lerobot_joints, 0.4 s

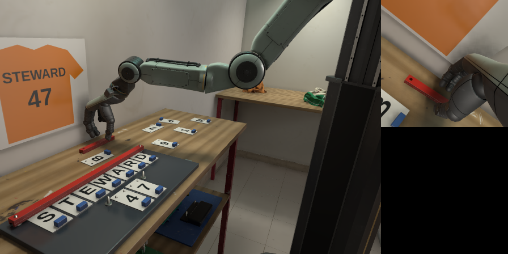R joints 30 26 66 -11 -57 19, 665 -348 41, 0 0 -100, 71 -71 0, 38, tips 19 28 149, 30 85 150, 8 85 150, -14 48 79. Torso joints 787. Base. Camera 689 551 381, -35 -88 -33, -94 35 6
{"j1.pos": 29.5, "j2.pos": 26.4, "j3.pos": 65.9, "j4.pos": -11.2, "j5.pos": -56.8, "j6.pos": 18.8, "grip.pos": 33, "thumb_x.pos": 19.4, "thumb_y.pos": 27.7, "thumb_z.pos": 148.7, "index_x.pos": 30.4, "index_y.pos": 84.5, "index_z.pos": 150.3, "middle_x.pos": 8.3, "middle_y.pos": 84.8, "middle_z.pos": 149.9, "ring_x.pos": -13.7, "ring_y.pos": 48.2, "ring_z.pos": 79.5, "t1.pos": 787.1, "forward.pos": 0.0, "left.pos": 0.0, "turn_left.pos": 0.0}

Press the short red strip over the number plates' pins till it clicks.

{"j1.pos": 29.6, "j2.pos": 26.7, "j3.pos": 63.6, "j4.pos": -11.4, "j5.pos": -54.8, "j6.pos": 19.1, "grip.pos": 22, "thumb_x.pos": 20.0, "thumb_y.pos": 33.8, "thumb_z.pos": 148.2, "index_x.pos": 30.4, "index_y.pos": 79.2, "index_z.pos": 149.8, "middle_x.pos": 8.3, "middle_y.pos": 81.1, "middle_z.pos": 149.4, "ring_x.pos": -13.7, "ring_y.pos": 47.7, "ring_z.pos": 79.0, "t1.pos": 787.1, "forward.pos": 0.0, "left.pos": 0.0, "turn_left.pos": 0.0}
